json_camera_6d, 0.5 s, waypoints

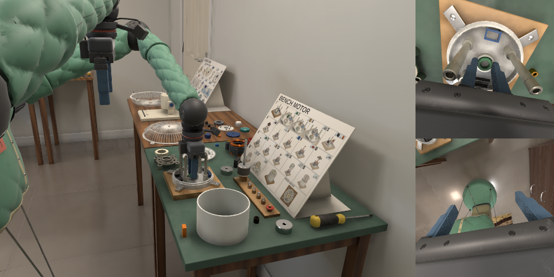R -229 -103 744, -3 94 35, 22 35 -91, 110. L -50 113 1098, -3 94 35, 30 34 -89, 27. Camera 540, 3 -94 -35
{"right": {"position": [-0.229, -0.103, 0.744], "rotation": [0.975, -0.051, 0.215, 0.219, 0.348, -0.911], "gripper": 0.110}, "left": {"position": [-0.050, 0.113, 1.098], "rotation": [0.953, -0.081, 0.293, 0.303, 0.344, -0.889], "gripper": 0.027}}

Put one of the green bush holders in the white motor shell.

{"right": {"position": [-0.229, -0.103, 0.744], "rotation": [0.975, -0.052, 0.215, 0.219, 0.348, -0.912], "gripper": 0.110}, "left": {"position": [-0.050, 0.115, 1.098], "rotation": [0.953, -0.081, 0.294, 0.303, 0.344, -0.889], "gripper": 0.042}}
